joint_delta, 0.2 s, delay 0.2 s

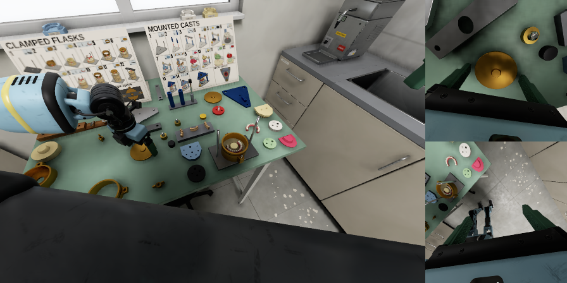R joints 10 136 35 105 137 -91 35, 395 -308 1233, 0 0 -100, 0 -100 0, 110. L joints 125 63 -116 119 -93 74 41, 420 312 902, 0 0 -100, -25 -97 0, 106. Torso joints 438. Base. Head 8 54. Camera 169 10 1340, 58 8 -81, 14 -99 0

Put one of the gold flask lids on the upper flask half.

L493499498498493494501500 B500500500 E499500
